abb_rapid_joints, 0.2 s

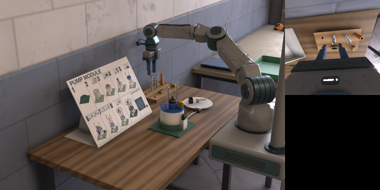R joints -137 -68 -109 57 -61 88 10, 694 -191 133, -1 0 -100, 0 -100 0, 39. Torso joints 530. Base. Camera -380 1515 808, 51 -77 -37, -83 -55 -1
MoveAbsJ [-136.8,-67.6,-108.7,57.4,-61.2,87.9,9.9], vmax, fine, tool0;
g_MoveTo 38.8;
Set_torso [529.9];
Set_base [0.0,0.0,0.0];

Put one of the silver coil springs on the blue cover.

MoveAbsJ [-137.4,-69.5,-109.7,56.2,-62.5,86.2,9.2], vmax, fine, tool0;
Set_base [0.2,0.0,0.0];
